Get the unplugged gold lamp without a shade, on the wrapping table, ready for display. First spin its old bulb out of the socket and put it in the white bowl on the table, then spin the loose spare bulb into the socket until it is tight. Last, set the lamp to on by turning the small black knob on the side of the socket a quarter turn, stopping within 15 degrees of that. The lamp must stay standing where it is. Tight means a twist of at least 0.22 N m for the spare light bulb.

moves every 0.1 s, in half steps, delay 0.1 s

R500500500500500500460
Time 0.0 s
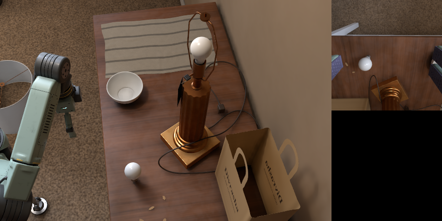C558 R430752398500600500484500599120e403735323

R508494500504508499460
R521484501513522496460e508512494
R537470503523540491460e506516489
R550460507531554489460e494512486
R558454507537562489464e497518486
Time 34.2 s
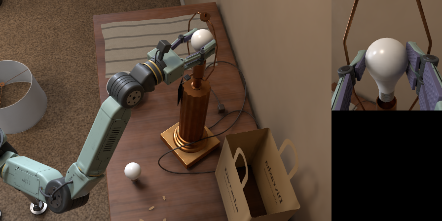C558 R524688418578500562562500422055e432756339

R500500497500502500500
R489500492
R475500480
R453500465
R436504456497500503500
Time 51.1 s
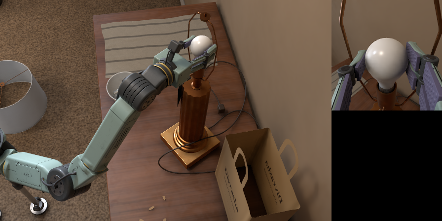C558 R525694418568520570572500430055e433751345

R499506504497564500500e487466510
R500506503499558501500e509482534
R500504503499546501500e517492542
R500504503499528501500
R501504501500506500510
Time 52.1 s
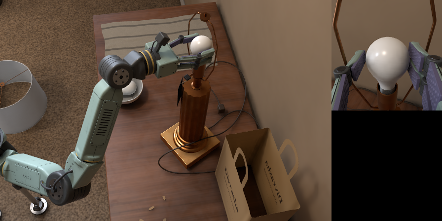C558 R524695419584514552552500415063e435756343

R503498494517432486500
R501498499511458492500
R500500500504486496489
R499498501500514500500
R499500501500534500500
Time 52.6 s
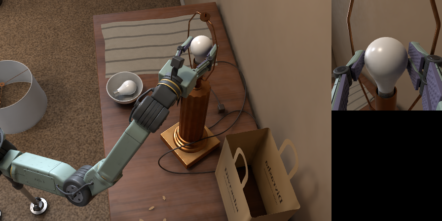C558 R525695418553500585585500447063e441768349

R499500501500552500500e479496456
R499500501500560500500
R497502503500562500500
R497502503500562500496
R500502503500556500500
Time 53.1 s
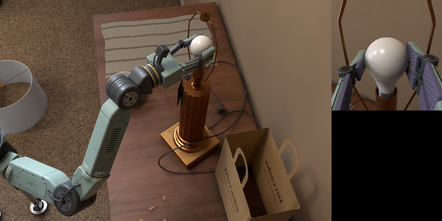C558 R525695418584500555555500416055e436764340

R499500501500544500500
R499500501500526500500
R500500500500506503510
R500502500500476503507
R501502499499448501500
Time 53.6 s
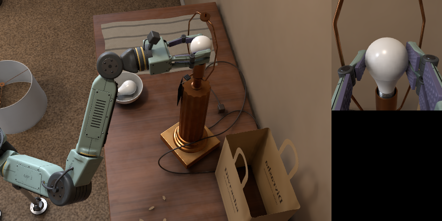C558 R524695419597500525525500403055e434755343

R504502496499428501500e513562482
R504498493500420500500
R501498496503420500500
R501498496503430497500
R500498500503456497500
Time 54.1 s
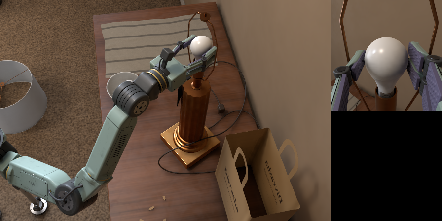C558 R525695418568502573573500432062e438766342

R499500501501486499490
R499498501500514500500
R500500500499534501500e483500463
R499500501500550500500
R499502501500560500500e469472455
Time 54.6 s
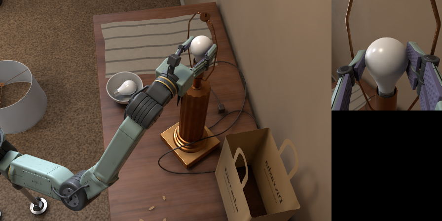C558 R525695418562501578578500438056e439767344

R500502503500564500494
R499502504500564500500
R500502503500554500500
R500502503500544500500
R499500501500526500500
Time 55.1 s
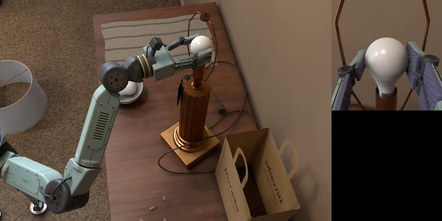C558 R524695418593500536536500407056e433756339

hold
R500500500
hold
hold
R500502500500474503510
R501502499500448503506
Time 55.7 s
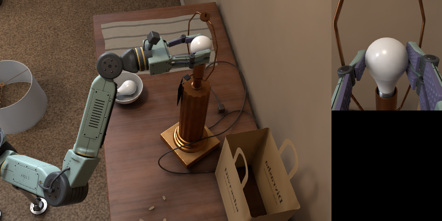C558 R524695418597499525525500403056e433753341

R503502497499430501500e513562482
R504500496500422500500
R501498496501424499500
R503496494503430497500
R500498500501454499500
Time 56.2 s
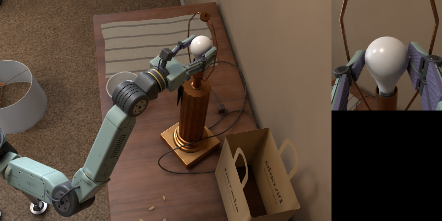C558 R525695418569501572572500431062e437765340

R500500503501482499490
R497498500500512500500
R500500500500534500500
R499500501500550500500e472486449
R499502501500560500500
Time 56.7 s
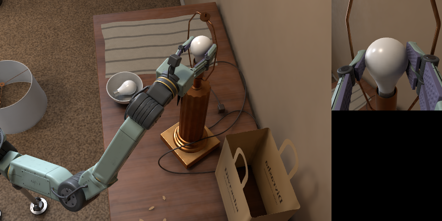C558 R525695418561500579579500439056e438766343

R499502504500564500495e466448472
R499502504500564500500
R499502504499556501500
R500502503499546501500
R499502501500528500500
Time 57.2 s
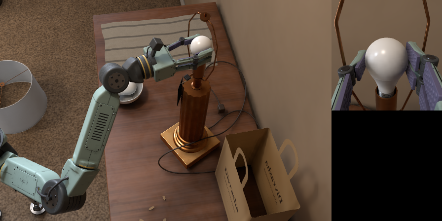C558 R524695418593500537537500407055e431754338

R500502500500508500510
R500502500499478501507
R501502499499452501500
R504502496500434503500
R504500493501426501500e527566501
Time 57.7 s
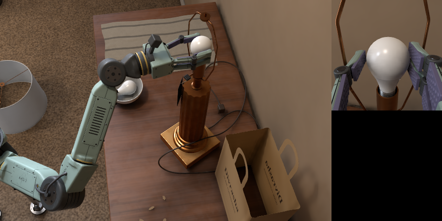C558 R524695419592500539539499408062e431754337

R501496496501424499500e542560534
R503498497501428499500
R500498500501450499500
R499500501501476499489
R499498501501506499500
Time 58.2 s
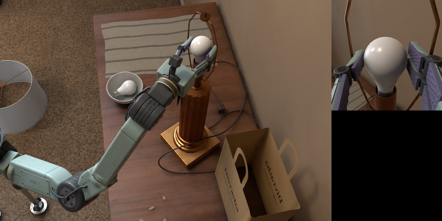C558 R525695418555501584584500445062e439765344

R500500500500530500500
R497500500500548500500
R499500501500558500500e458460449
R499502501500562500500
R497502503500564500495
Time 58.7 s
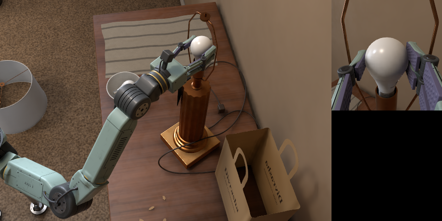C558 R525695418575500566566500425056e433762336

R499502504500556500500e483442517
R500502503499550501500e507468538
R499500501499532501500
R499500501500514500510e511502517
R500502500499486501507
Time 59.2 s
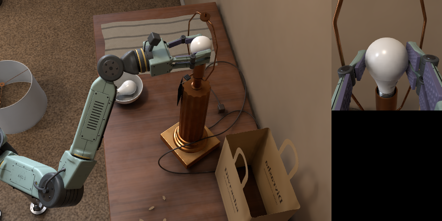C558 R524695419597500526526500403055e430750340

R500502500499456501500
R501502496500436503500
R504500493501426501500
R504496493501424499500e538560527
R503496494501426499500e547546558
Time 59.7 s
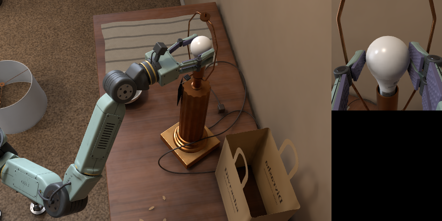C558 R525696419581502558558500419063e432760336

R500500500501442499500
R499500501501470499500
R499498501501502499489
R499498501500526500500
R499500501500544500500
